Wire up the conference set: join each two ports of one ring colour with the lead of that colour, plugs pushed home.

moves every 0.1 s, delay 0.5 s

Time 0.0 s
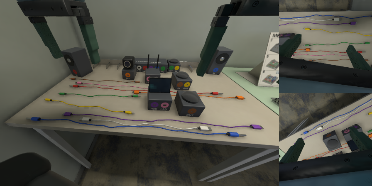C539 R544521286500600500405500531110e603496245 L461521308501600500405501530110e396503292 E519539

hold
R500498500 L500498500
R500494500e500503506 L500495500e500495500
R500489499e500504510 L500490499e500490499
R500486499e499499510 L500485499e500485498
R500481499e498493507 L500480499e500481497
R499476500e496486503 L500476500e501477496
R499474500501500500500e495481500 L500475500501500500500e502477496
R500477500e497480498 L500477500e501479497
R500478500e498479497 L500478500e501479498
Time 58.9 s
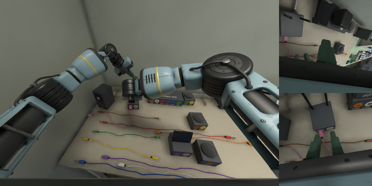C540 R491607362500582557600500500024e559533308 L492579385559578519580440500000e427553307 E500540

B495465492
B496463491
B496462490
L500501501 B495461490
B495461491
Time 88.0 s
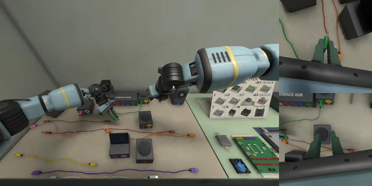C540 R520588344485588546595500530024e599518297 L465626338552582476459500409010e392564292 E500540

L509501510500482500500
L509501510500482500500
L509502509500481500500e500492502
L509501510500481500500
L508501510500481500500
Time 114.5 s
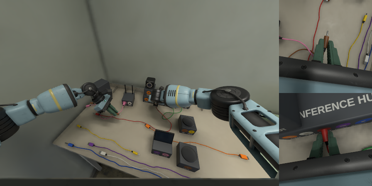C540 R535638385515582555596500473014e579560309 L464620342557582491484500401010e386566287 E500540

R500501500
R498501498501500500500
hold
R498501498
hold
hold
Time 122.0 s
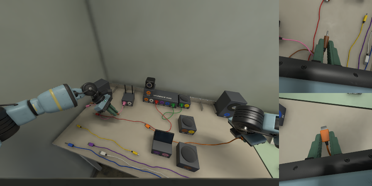C540 R625612307556582510518500402019e646550248 L464620342557582491484500401010e386566287 E500540

R455510529500488500500
R455509530500488500500
R455510530500488501500e470502537
R454511529500487501500e469502534
R454509529501487500500e468504531
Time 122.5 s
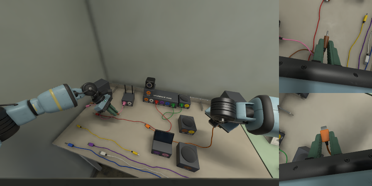C540 R599613325551582526546499411019e637548271 L464620342557582490484499401010e386566287 E500540

R455509530501488500500e467505529
R455509530500488501500e466505526
R455510529500487501500e466506523
R454509529501487500500e465506521
R454510529500488500500e463507519
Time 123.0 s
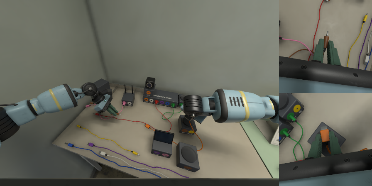C540 R574618340544582538565500424019e620550290 L464620342557582491484500401010e386566287 E500540

R454509529500488500500e463507517
R454509529501487500500e463507514
R455510529501487500500e463508512
R455508530501487501500e462508510
R454510529500488501500e461509508
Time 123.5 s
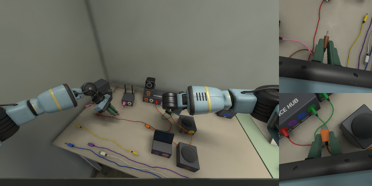C540 R551622354535582545579499439019e600553303 L464620342557582490484500401010e386566287 E500540

R455510529500488500500
R458510529500488500500
R469512527501491500500
R481514523501494501500
R493516518
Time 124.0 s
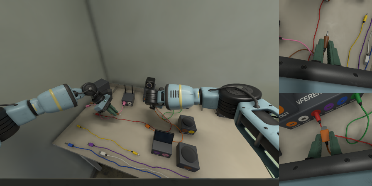C540 R526628370524582552591500459019e579558309 L464620342557582490484500401010e386566287 E500540

R500515515500498500500
R502510509
R502503503
hold
hold
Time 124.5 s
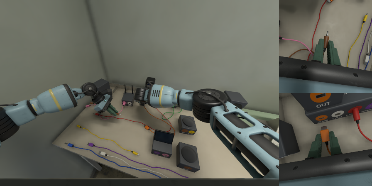C540 R511634382516582555596500472019e561564308 L464620342557582491484500401010e386566286 E500540

hold
hold
hold
R502501503500501500500
R503502506
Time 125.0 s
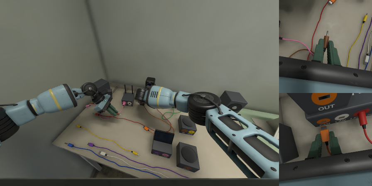C540 R512637385515582555596500474019e560566308 L464620342557582491484500401010e386566287 E500540

R502502505
hold
hold
R500500500
hold
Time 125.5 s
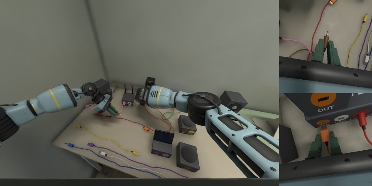C540 R513637386516582555596500473019e559567308 L464620342557582491484500401010e386566287 E500540

R501500503
R502500506
R503500508501500500500
R505500508
R507500510501501499500
R510499512
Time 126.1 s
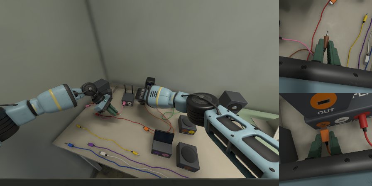C540 R513637387516582555596500473019e558567308 L464620342557582491484500401010e386566287 E500540

R511499513502501499500
R512499514503502499500
R512499513
hold
hold
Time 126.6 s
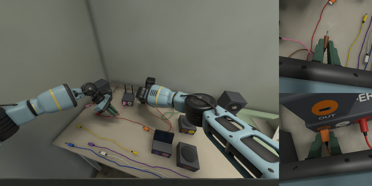C540 R514637389516582555596500473019e557567308 L464620342557582491484500401010e386566287 E500540

R507500506502501499500
R503500503501501499500
R500501500
R499501498500500500500
R499501498
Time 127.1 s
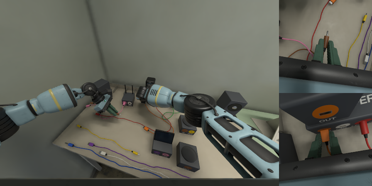C540 R514637391515582555596500473019e556568308 L464620342557582491484500401010e386566287 E500540

hold
hold
R498501498500500500510
hold
hold
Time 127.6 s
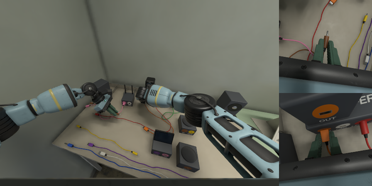C540 R514637390516582556596500473019e556568307 L464620342557582490484499401010e386566286 E500540

hold
hold
hold
hold
hold
R500496497
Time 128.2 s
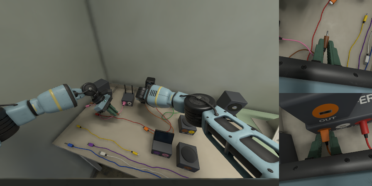C540 R514637390516581556596500472019e556568307 L464620342557582490484499401010e386566286 E500540

R498488492
R497481487
R497478484
R498477481
R498474477
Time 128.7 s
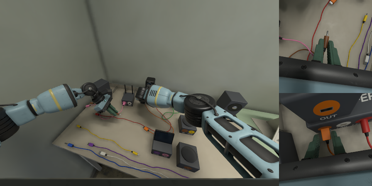C540 R513637389516582556596500472029e557567307 L464620342557582490484500401010e386566286 E500540

R499474476
R499479480e512483501
R500488487e506488500
R500495495
hold
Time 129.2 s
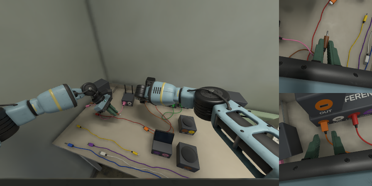C540 R512625380516581556596500473029e566559309 L464620342557582490484500401010e386566286 E500540

R500501500499500500500
R500500500
hold
B499498501
B497495504
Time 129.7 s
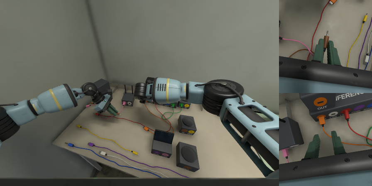C540 R512619374516582556596500473029e570554310 L464620342557582490484499401010e386566287 E500540

B493490508
B490484512
B486479517
B483474521
B481471524
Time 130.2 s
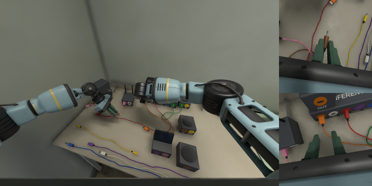C540 R512619374516582555596500473029e570554310 L464620342557582490484499401010e386566287 E500540

B480468526
B478465528
B477463529
B476462529
B476463530
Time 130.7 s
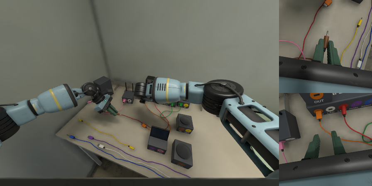C540 R512619374516582555596500473029e569554310 L464620342557582491484500401010e385566289 E500540

B477464529
B479465528
B480468526
B482471523
B484475520
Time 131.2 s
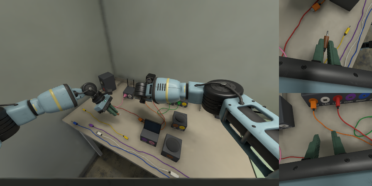C540 R512619374516582555596500473029e568554311 L464620342557582491484500401010e385566290 E500540

B487480516
B490485512
B493490508
hold
hold
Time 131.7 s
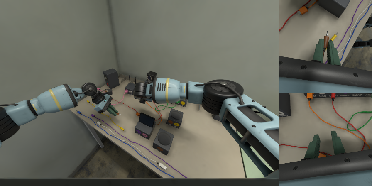C540 R512619374516582555596500473029e569554311 L464620342557582491484500401010e385566289 E500540

hold
hold
hold
hold
hold
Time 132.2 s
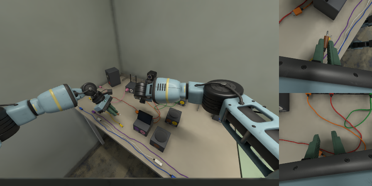C540 R512619374516582555596500473029e570554310 L464620342557582491484500401010e386566287 E500540

hold
R512500495496501501540 L511493499500495500500
R526500490492503503540 L524485498500490500500
R539500485488505504540 L536478496500486500500
R546501481485506505540 L543475495500483500500
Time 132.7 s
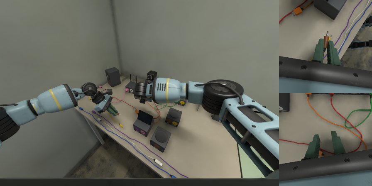C540 R512619374516582555596500473029e570554310 L464620342557582491484500401010e386566287 E500540

R548500480484506506540 L545473495500481499500
R548499480484506506533 L545473496500481499500
R548500480484506506500 L544477495500481499500
R548499480485506507500 L544482495500481500500e526483518
R547499480485506507500 L544490495500481500500
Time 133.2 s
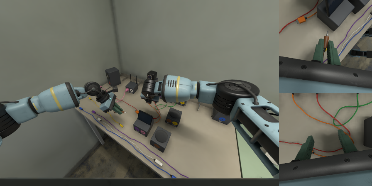C540 R527619368514591540594500466073e584553308 L477612341557582502504500400010e388562289 E500540

R545500481486506507500 L544495495500480499500
R533507486489504505500 L543505494499480499500
R519512492493502503500 L543511494499481499500
R508510497 L542519494499481500500
R502504499499501500500 L542525495500480500500e552515510
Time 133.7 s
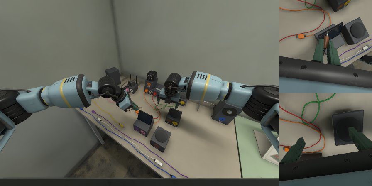C540 R555619357504600509589500455106e606553300 L504602339552582524541501409010e401555299 E500540

R500500500 L543528494500480500500
L542529493500481500500
L540530493500482500500
L537529494500483499500
L525526496500488499500
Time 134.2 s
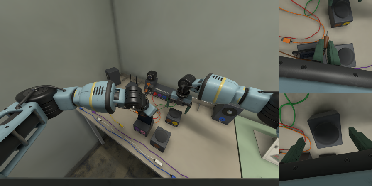C540 R563623354500600500588500452106e612556296 L524609336542582539568500427010e425559306 E500540

L512522498500494500500
L503513499
hold
hold
hold
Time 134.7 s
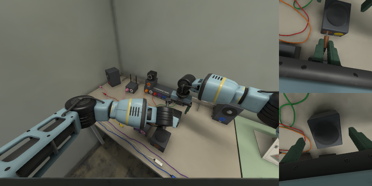C540 R562622354500600500588500452106e612555296 L544624334529581550587500451010e452571304 E500540

R500509500e499501501 L500507501
R500519500e498505501 L500514502500499500500
R500526500 L500518501
R500527500 L501516501
R500526499 L500516501e502505498
R500521499 L500515501
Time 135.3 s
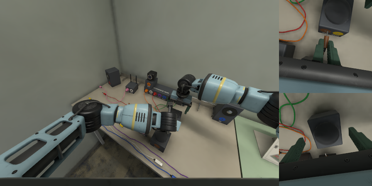C540 R562624354500600500588500452106e612556296 L545629334528581551588500452010e454573304 E500540

R500511500 L500509501
hold
R500500500
R500501500500500500460
R500500500500500500460
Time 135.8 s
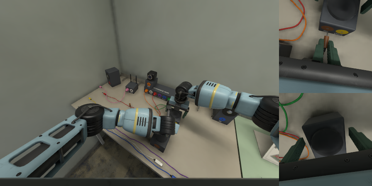C540 R562637353500600500588500452106e610561296 L545637334527581551588500453010e455577302 E500540

R500499500500500500460
R500499500500500500460
R500499501500500500490
R500499501500500500490
R500500500500500500490
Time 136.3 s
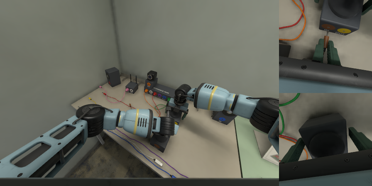C540 R562638353500600500588500452092e610562296 L545638334527582550588500453010e455577302 E500540

R500501500
R500503500
hold
hold
L501502502
L501502504
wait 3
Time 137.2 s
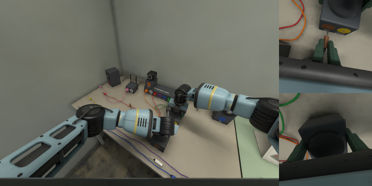C540 R563638354500600500588500452086e610562297 L545638335527582550588500453010e456577302 E500540

L502502506
L504502509
L504501509
L504501507
L503500506
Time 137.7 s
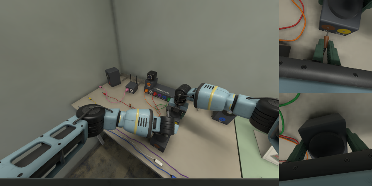C540 R563638354500600500588500452086e610562297 L545638335527582551588500453010e456577302 E500540

hold
hold
hold
L501500504
L502500506
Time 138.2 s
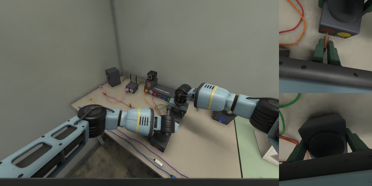C540 R563638354500600500588500452086e610562296 L547638338527582551588500453010e457577301 E500540

R497504497 L502500508
R495504495499498501500 L503499511
R493505493 L503499513502500499500
R492505491498497501500 L503498514
R490506490 L503498516503499499500
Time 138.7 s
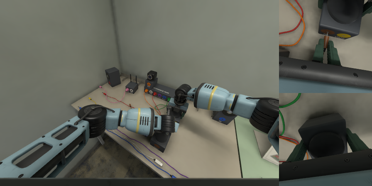C540 R563638354500600500587500451086e610562297 L547638338527582550588500452010e458577301 E500540

R489506489497496502500 L503498517
R489507488496496502500 L503498516504499498500
hold
hold
R490507487 L504497517
